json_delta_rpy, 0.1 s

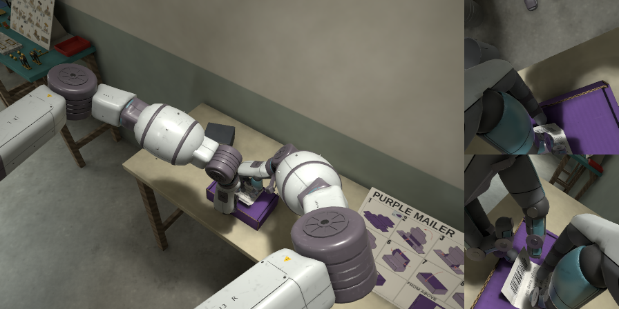R 772 7 884, -4 0 -100, -3 100 0, 5, tips 21 40 153, 24 76 155, 9 54 93. L 718 21 904, 70 9 -70, 67 26 70, 5, tips 21 -40 153, 24 -76 155, 9 -54 93. Base. Camera 224 -346 1809, 52 41 -75, 64 -76 3

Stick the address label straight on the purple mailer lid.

{"right": {"grip": 0.09, "thumb": {"thumb_x": -1.1, "thumb_y": 0.2, "thumb_z": 0.3}}, "left": {"position": {"x": -1.1, "y": 0.2, "z": 0.9}}}
